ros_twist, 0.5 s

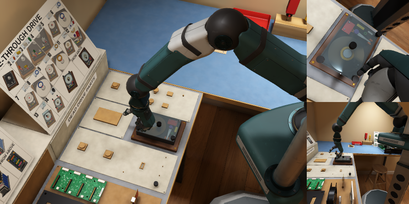R 388 440 86, 45 40 -80, -60 -53 -60, 49, tips 15 3 125, 15 90 125, 6 44 74. Base. Camera -340 606 1145, 59 -19 -79, -31 -95 0

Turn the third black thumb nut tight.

twist: {linear: {x: 0.010, y: 0.009, z: 0.000}, angular: {x: 0.00, y: 0.00, z: 0.01}}
gripper: {position: 0.049}
thumb: {thumb_x: 0.000, thumb_y: 0.000, thumb_z: 0.000}
index: {index_x: 0.000, index_y: 0.000, index_z: 0.000}
middle: {middle_x: 0.000, middle_y: 0.000, middle_z: 0.000}
cmd_vel: {linear: {x: 0.000, y: 0.000}, angular: {z: 0.000}}
